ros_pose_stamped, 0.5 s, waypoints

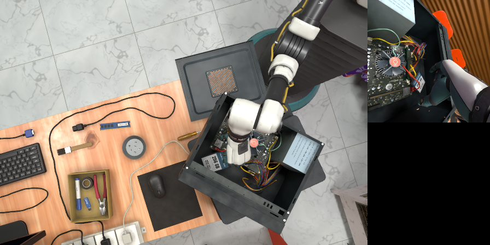R 653 -174 320, 19 -23 -95, 63 78 -6, 56, tips 15 -2 124, 15 95 125, 6 43 74, -10 40 66, -21 39 59. Camera 694 -323 1256, -5 -3 -100, -48 87 0
pose: {position: {x: 0.6529, y: -0.1743, z: 0.3200}, orientation: {x: 0.325, y: 0.934, z: -0.078, w: 0.130}}
gripper: {position: 0.0560}
thumb: {thumb_x: 0.0150, thumb_y: -0.0016, thumb_z: 0.1244}
index: {index_x: 0.0149, index_y: 0.0953, index_z: 0.1254}
middle: {middle_x: 0.0063, middle_y: 0.0434, middle_z: 0.0739}
ring: {ring_x: -0.0101, ring_y: 0.0401, ring_z: 0.0659}
little: {little_x: -0.0212, little_y: 0.0389, little_z: 0.0593}

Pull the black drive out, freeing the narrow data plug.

pose: {position: {x: 0.6942, y: -0.1829, z: 0.2422}, orientation: {x: 0.270, y: 0.936, z: -0.039, w: 0.221}}
index: {index_x: 0.0149, index_y: 0.0956, index_z: 0.1254}
middle: {middle_x: 0.0063, middle_y: 0.0436, middle_z: 0.0731}
ring: {ring_x: -0.0102, ring_y: 0.0399, ring_z: 0.0659}
little: {little_x: -0.0209, little_y: 0.0390, little_z: 0.0593}
